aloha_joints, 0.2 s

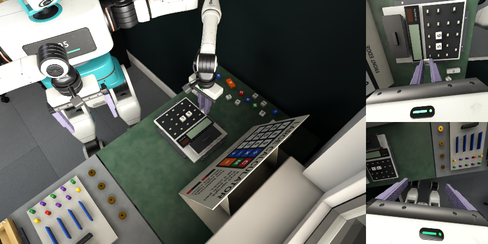R joints 110 12 -86 97 -69 96 -93, 373 8 254, 0 0 -100, 0 -100 0, 128. L joints 100 83 -108 114 -93 81 -37, 376 411 69, 1 1 -100, -93 -37 -1, 18. Torso joints 293. Base. Camera 874 121 905, -49 19 -85, 41 91 -3
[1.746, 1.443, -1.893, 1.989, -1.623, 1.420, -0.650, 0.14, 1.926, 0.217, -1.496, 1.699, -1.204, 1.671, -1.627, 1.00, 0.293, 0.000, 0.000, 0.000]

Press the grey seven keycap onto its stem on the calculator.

[1.726, 1.432, -1.897, 2.025, -1.628, 1.407, -0.667, 0.00, 1.926, 0.218, -1.496, 1.700, -1.205, 1.671, -1.627, 1.00, 0.293, 0.000, 0.000, 0.000]
